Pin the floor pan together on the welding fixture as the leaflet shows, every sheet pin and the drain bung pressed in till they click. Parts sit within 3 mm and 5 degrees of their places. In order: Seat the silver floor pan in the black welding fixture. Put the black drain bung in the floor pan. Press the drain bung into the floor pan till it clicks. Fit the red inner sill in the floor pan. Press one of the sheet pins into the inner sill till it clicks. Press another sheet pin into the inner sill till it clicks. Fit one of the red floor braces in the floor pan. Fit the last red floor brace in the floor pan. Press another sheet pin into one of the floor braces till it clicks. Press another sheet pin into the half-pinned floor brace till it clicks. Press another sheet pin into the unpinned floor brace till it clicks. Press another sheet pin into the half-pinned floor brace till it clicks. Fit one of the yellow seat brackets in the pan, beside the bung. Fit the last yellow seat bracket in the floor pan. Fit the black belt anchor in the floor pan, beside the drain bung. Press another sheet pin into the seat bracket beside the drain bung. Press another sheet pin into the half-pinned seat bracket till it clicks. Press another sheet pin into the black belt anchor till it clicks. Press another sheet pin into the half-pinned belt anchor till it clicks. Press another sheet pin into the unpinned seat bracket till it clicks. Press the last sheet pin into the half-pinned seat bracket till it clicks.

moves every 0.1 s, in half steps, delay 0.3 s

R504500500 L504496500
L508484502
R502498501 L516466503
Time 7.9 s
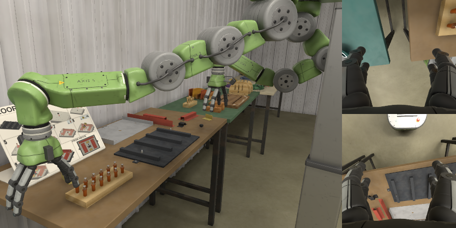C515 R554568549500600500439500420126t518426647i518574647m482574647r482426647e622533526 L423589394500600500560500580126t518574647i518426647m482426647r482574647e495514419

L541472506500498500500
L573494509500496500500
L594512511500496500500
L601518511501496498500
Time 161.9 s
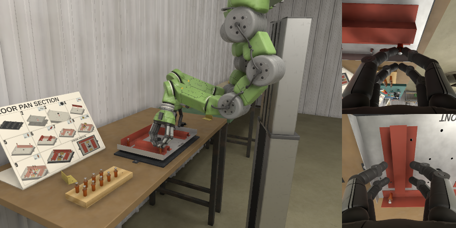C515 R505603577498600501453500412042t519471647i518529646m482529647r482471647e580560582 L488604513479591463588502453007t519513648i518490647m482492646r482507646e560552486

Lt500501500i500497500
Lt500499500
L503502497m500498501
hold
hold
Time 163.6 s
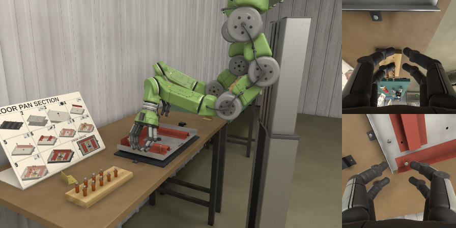C515 R485594607500600500425500433042t519471647i518529646m482529647r482471647e556555587 L468598486480591464588500452014t519515647i518485647m482485647r482515646e554552486

R509494570502518501500e488492525 L440500419499502502500
R507496538502510501500 L454510437
L469518457497502501500
L487514476497502501500
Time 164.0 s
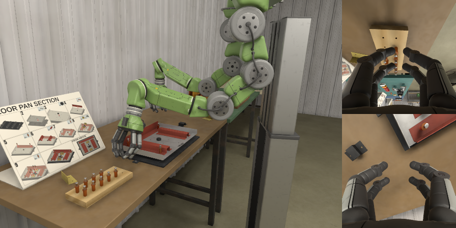C515 R485593627500600499415500448042t519471647i518529646m482529647r482471647e551552594 L455598468480591464587500451014t519515647i518485647m482485647r482515646e544553485

hold
hold
hold
hold
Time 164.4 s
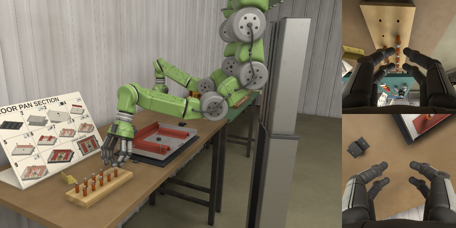C515 R485592628500600500414500449042t519471647i518529646m482529647r482471647e551552594 L450601462479591464586500450014t519515647i518485647m482485647r482515646e540553484

L500500500
hold
R501498498 L499500502
hold
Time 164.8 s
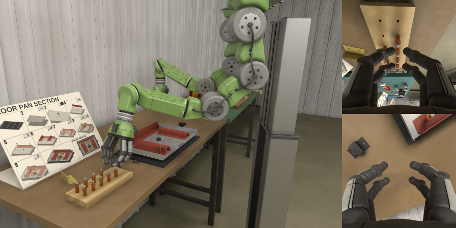C515 R485592628500600500414500449042t519471647i518529646m482529647r482471647e551552594 L450601462479591463586500450014t519515647i518485647m482485647r482515646e540553484

hold
L501498498
hold
L501504498
L499514497502502501500
L498520499
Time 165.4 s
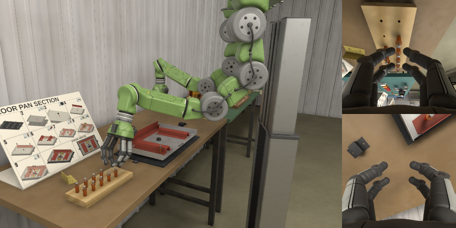C515 R485592628500600500414500449042t519471647i518529646m482529647r482471647e551552594 L450601462479591463586500450014t519515647i518485647m482485647r482515646e540553484

L501520498
L503516499t500499500i500501500m500501500r500499500
L503510499
L502504501
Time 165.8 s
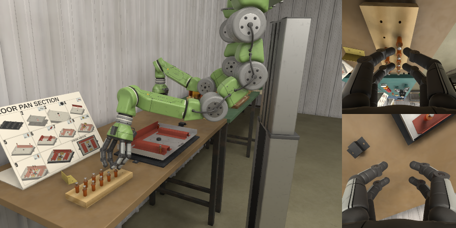C515 R485592628500600500414500449042t519471647i518529646m482529647r482471647e551552594 L449603462478591464586500449014t519515647i518485647m482485647r482515646e540553484

hold
hold
Lt500495500i500506500m500506500r500496500
hold
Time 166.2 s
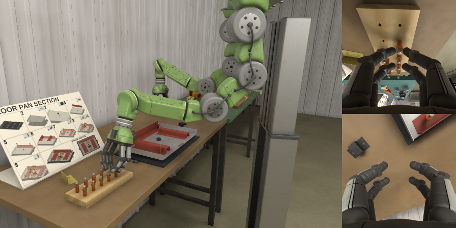C515 R485592628500600500414500449042t519471647i518529646m482529647r482471647e551552594 L449606462478591464586500449012t519514647i518486647m482485647r482514646e540554484

L501500498t500495500i500506500m500506500r500495500
Lt500500499i500501499m500506499r500495500
Lt500500499m500505499r500495500
Lm500504500r500495500
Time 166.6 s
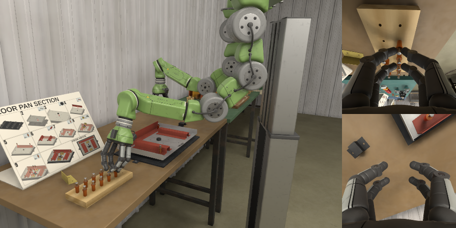C515 R485592628500600500414500449042t519471647i518529646m482529647r482471647e551552594 L449606462478591464586500449006t519511647i518489647m482490647r482511646e540554484

Lt500497499i500504499m500502499r500498499
Lt500494498i500509497m500506497r500494497
hold
Lm500506497
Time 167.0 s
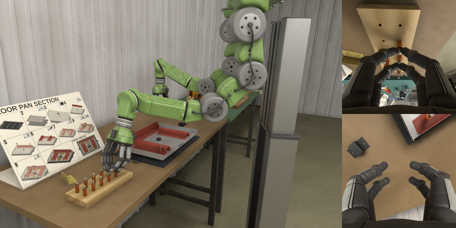C515 R485592628500600500414500449042t519471647i518529646m482529647r482471647e551552594 L449606462478591464586500449007t519512647i518489647m482494647r482507647e540554484

Lt500496499i500506498m500505498r500496498
Lt500497499i500505498m500504498
hold
L503494499r500496498
